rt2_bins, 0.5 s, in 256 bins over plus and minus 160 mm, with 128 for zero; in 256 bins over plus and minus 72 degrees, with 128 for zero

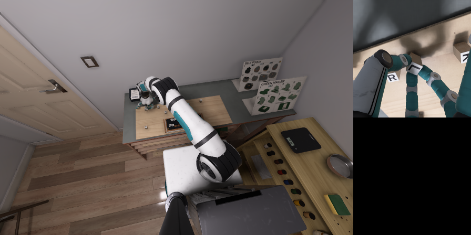R 663 312 865, 0 0 -100, -96 -29 0, 14, tips 0 -15 147, 108 -35 133, 9 14 147, -8 11 146, -106 -35 135. Base. Head -10 60. Camera 10 178 1747, 49 -9 -87, -17 -98 0

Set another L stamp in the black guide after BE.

0 114 115 168 129 128 96 255 128 130 126 121 130 133 127 125 126 130 127 127 134 130 132 128 128 128 128 128
